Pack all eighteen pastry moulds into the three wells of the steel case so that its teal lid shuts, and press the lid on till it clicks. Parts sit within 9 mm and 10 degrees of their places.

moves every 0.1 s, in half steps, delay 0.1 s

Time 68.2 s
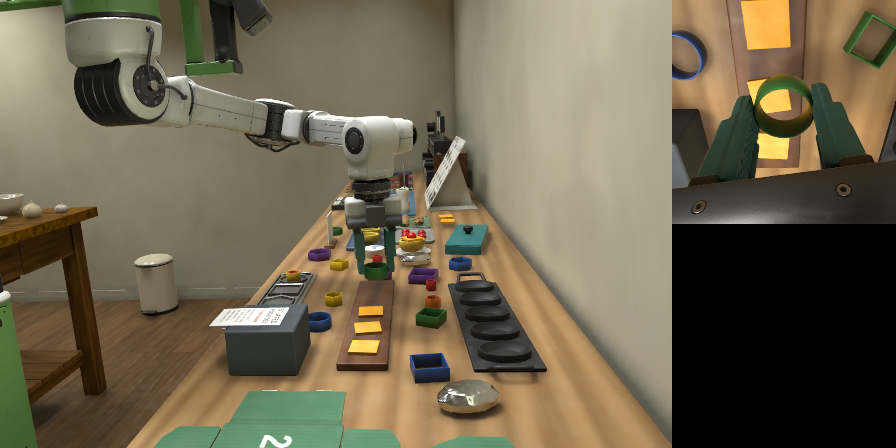C512 R513571484500600500600500505042e466503548

R446508593500506500500
R446508593500506500500
R446512593500506502500e399486533
R444512593500506500500e400480525
R444512593500504500500
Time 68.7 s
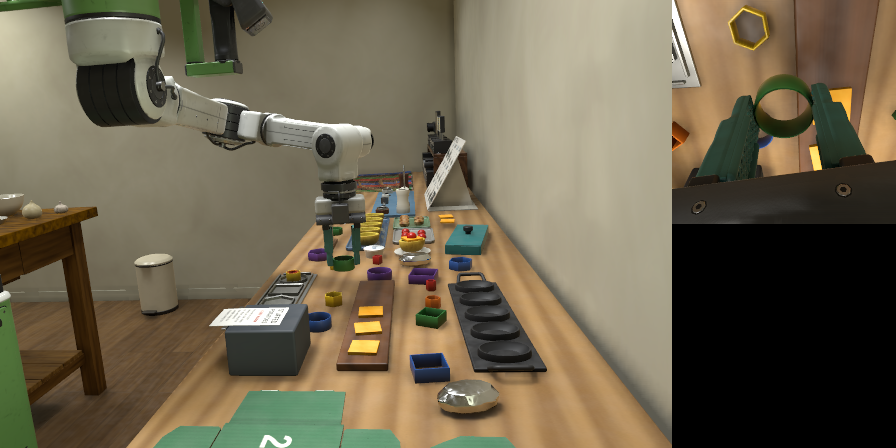C512 R499574510500600500600500499042e438501560

R446514593500504500500
R446516593502506502500
R446516593502506500500
R446518593500504500500
R446520593500504500500
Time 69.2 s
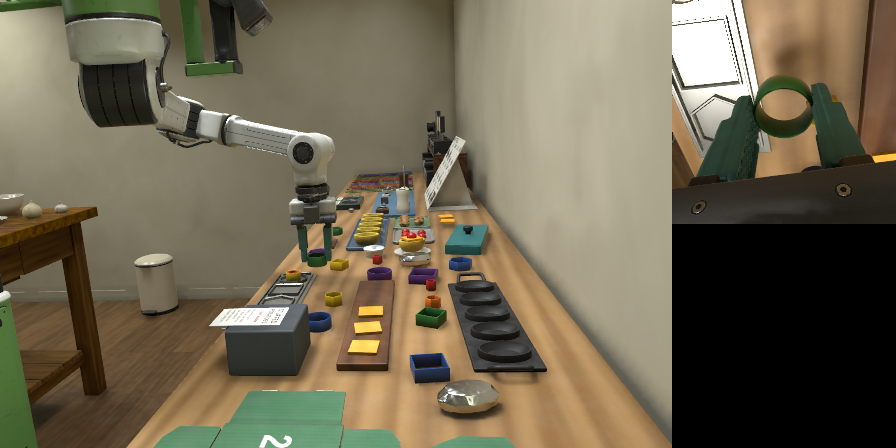C512 R484578535500600500600500494042e412497563

R448522591500506500500
R446524589500506500500e443494489
R449528585500506500500
R465526561502506500500
R483522532
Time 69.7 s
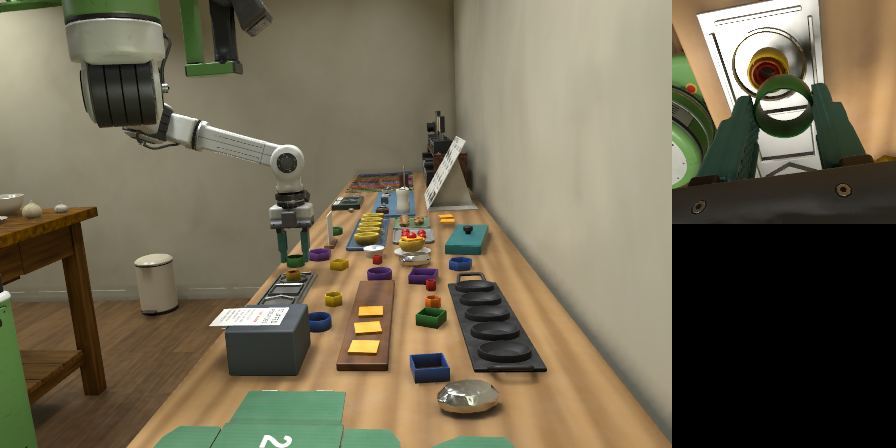C512 R470585558500600500599500489042e394497560

R495512510500502500500
R498504502500502500500
hold
R500500500
hold
R500502498
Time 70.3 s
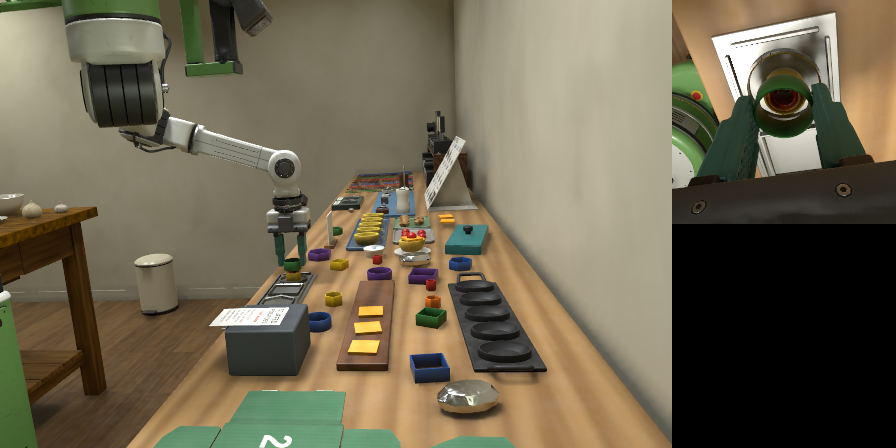C512 R469587561500600500599500487042e392498560

R500506496
R500518496
R500528498
R500530500
R500524500
